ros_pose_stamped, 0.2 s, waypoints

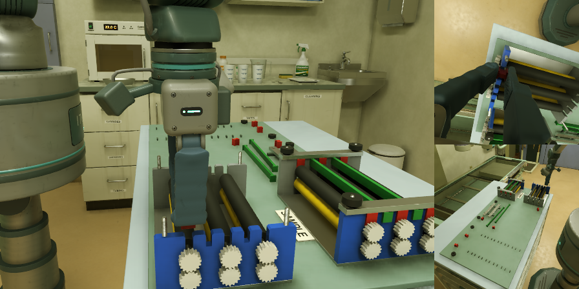R 352 -558 118, 1 3 -100, 6 100 3, 16. Base. Camera 296 -905 296, 24 93 -28, 97 -25 1
pose: {position: {x: 0.3524, y: -0.5578, z: 0.1182}, orientation: {x: 0.029, y: 0.999, z: 0.015, w: 0.004}}
gripper: {position: 0.0160}
base: {forward: 0.0000, left: 0.0000, turn_left: 0.000}

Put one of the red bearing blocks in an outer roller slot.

pose: {position: {x: 0.3524, y: -0.5578, z: 0.1148}, orientation: {x: 0.029, y: 0.999, z: 0.015, w: 0.004}}
gripper: {position: 0.0100}
base: {forward: 0.0002, left: -0.0002, turn_left: 0.000}
